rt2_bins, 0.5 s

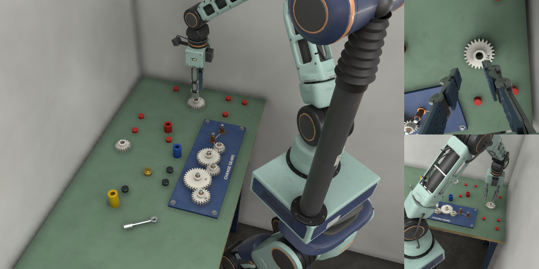R 531 34 89, -1 1 -100, 63 -78 -1, 40. Camera -399 715 992, 57 -43 -70, -59 -81 2

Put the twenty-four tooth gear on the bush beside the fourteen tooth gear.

0 142 123 122 127 127 125 182
